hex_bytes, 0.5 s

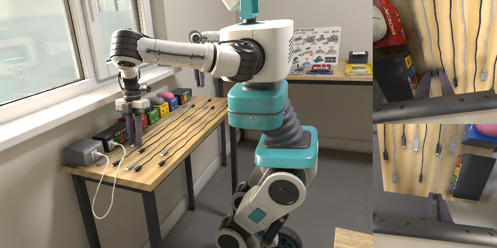R 46 387 1612, 5 99 11, -90 0 44, 15. L -238 456 1055, -6 99 -10, 89 0 -46, 24. Base. Camera 471, -3 36 93, 100 9 0

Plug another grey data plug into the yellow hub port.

800800800800800800FFF7FE7FD803800800800FFF800800800
